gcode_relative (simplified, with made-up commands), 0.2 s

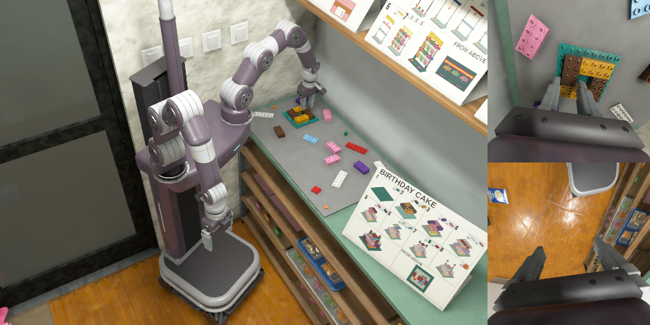R 326 -253 966, 0 0 -100, 0 100 0, 94. L 132 624 884, -1 1 -100, -41 -91 -1, 34. Base. Camera 977 -924 2231, -44 56 -70, 79 61 -2

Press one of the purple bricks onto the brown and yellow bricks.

T2 G91 G1 X-16.9 Y18.6 Z4.8 A0.1 B0.0 C4.2 S63.5
